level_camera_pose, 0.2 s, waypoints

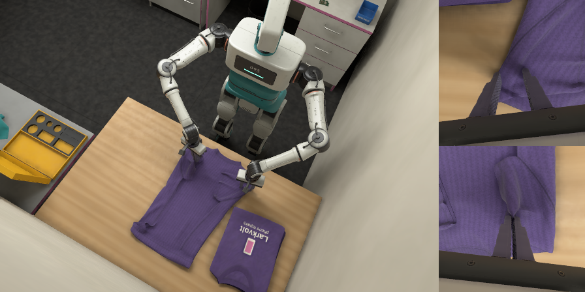R 7 1609 646, 12 99 -11, -74 16 65, 4. L 266 1638 509, -1 100 0, -96 -1 28, 41. Base. Camera 2456, 7 91 41, 100 -8 0
R502902412512599489426516565004 L566909377499600500404499528041 B500500500

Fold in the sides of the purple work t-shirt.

R501900412513598488426518565005 L566907378499600500402499518041
